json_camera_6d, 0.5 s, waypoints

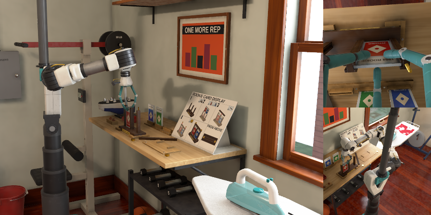R -211 5 2330, 6 97 23, 8 -24 97, 30, tips 0 -21 199, 18 10 199, -19 11 200. Base. Camera 590, 1 -98 -19
{"arm": {"position": [-0.211, 0.005, 2.330], "rotation": [-0.995, 0.037, 0.089, 0.078, -0.236, 0.969], "gripper": 0.030, "thumb": [0.000, -0.021, 0.199], "index": [0.018, 0.010, 0.199], "middle": [-0.019, 0.011, 0.200]}, "base": [0.000, 0.000, 0.000]}

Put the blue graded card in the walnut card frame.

{"arm": {"position": [-0.209, -0.029, 2.327], "rotation": [-0.995, 0.037, 0.089, 0.077, -0.236, 0.969], "gripper": 0.035, "thumb": [0.000, -0.024, 0.199], "index": [0.020, 0.011, 0.199], "middle": [-0.020, 0.012, 0.200]}, "base": [0.000, 0.000, 0.000]}
